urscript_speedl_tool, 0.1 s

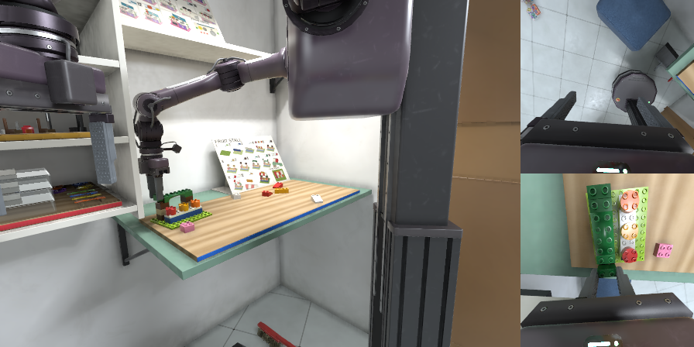R -343 200 794, 0 100 0, 79 0 -62, 30. L -205 49 251, 0 100 0, 19 0 98, 110. Base. Camera 308, -1 17 98, 100 4 0

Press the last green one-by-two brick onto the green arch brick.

speedl(in_tool([0.003, 0.008, 0.025, 0.00, 0.00, 0.00]), a=5) # right
rq_move(254) # right
speedl(in_tool([0.000, 0.000, 0.000, 0.00, 0.00, 0.00]), a=5) # left
rq_move(0) # left
set_base([0.000, 0.000, 0.00])
